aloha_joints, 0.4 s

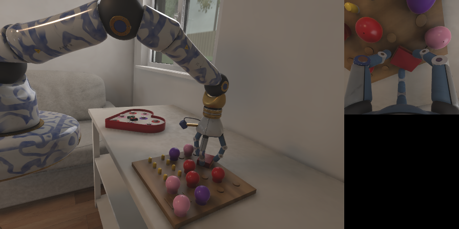R joints 32 64 40 71 -42 59 -29, 630 -106 42, 0 0 -100, 75 66 1, 55, tips 0 -35 147, 31 18 147, -30 18 147. Torso joints 535. Camera 287 -603 352, 36 89 -27, 93 -36 8
[0.560, 1.120, 0.693, 1.240, -0.730, 1.027, -0.505, 0.39, 0.000, -0.035, 0.147, 0.031, 0.018, 0.147, -0.030, 0.018, 0.147, 0.535]

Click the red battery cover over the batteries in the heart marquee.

[0.556, 1.134, 0.684, 1.240, -0.735, 1.011, -0.502, 0.34, 0.000, -0.027, 0.147, 0.030, 0.018, 0.147, -0.029, 0.017, 0.147, 0.535]
